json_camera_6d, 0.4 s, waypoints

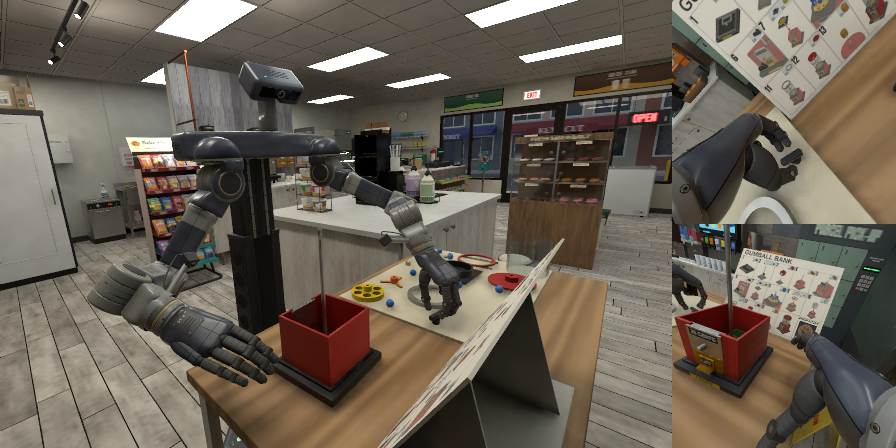R -156 235 531, 50 76 43, 77 -16 -62, 96, tips 15 -33 110, 21 126 110, 4 127 112, -12 127 108, -30 122 87. L 240 203 735, 4 97 22, -57 -16 81, 29, tips 15 -25 124, 23 -68 125, 6 -68 125, -10 -40 66, -21 -39 60. Base. Camera 1314, -4 -97 -22
{"right": {"position": [-0.156, 0.235, 0.531], "rotation": [0.401, -0.635, 0.660, 0.771, -0.156, -0.618], "gripper": 0.096, "thumb": [0.015, -0.033, 0.110], "index": [0.021, 0.126, 0.110], "middle": [0.004, 0.127, 0.112], "ring": [-0.012, 0.127, 0.108], "little": [-0.030, 0.122, 0.087]}, "left": {"position": [0.240, 0.203, 0.735], "rotation": [-0.820, 0.160, -0.549, -0.571, -0.161, 0.805], "gripper": 0.029, "thumb": [0.015, -0.025, 0.124], "index": [0.023, -0.068, 0.125], "middle": [0.006, -0.068, 0.125], "ring": [-0.010, -0.040, 0.066], "little": [-0.021, -0.039, 0.060]}, "base": [0.000, 0.000, 0.000]}

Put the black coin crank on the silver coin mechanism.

{"right": {"position": [-0.156, 0.234, 0.532], "rotation": [0.401, -0.635, 0.661, 0.771, -0.156, -0.618], "gripper": 0.096, "thumb": [0.015, -0.033, 0.109], "index": [0.021, 0.126, 0.110], "middle": [0.004, 0.127, 0.112], "ring": [-0.012, 0.127, 0.108], "little": [-0.030, 0.122, 0.087]}, "left": {"position": [0.240, 0.214, 0.738], "rotation": [-0.820, 0.160, -0.550, -0.571, -0.158, 0.806], "gripper": 0.029, "thumb": [0.015, -0.024, 0.124], "index": [0.023, -0.068, 0.125], "middle": [0.006, -0.068, 0.125], "ring": [-0.010, -0.040, 0.066], "little": [-0.021, -0.039, 0.060]}, "base": [0.000, 0.000, 0.000]}
